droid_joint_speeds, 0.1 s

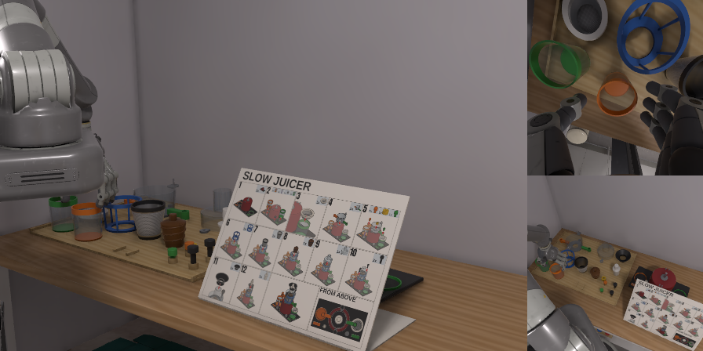R joints -101 56 -29 91 23 50 77, 162 587 125, 0 -1 -100, 82 -57 0, 99, tips 0 -62 176, 30 60 178, 0 60 178, -30 60 178. Torso joints 977. Base. Camera 63 -1300 595, 30 93 -22, 95 -31 -2

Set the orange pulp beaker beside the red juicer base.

[0.04, 0.03, 0.05, 0.03, 0.04, -0.08, -0.05, 0.35, 0.000, 0.000, 0.000, 0.000, 0.000, 0.000, 0.000, 0.000, 0.000, 0.000, 0.000, 0.000, 0.000, 0.000, 0.000, 0.00]
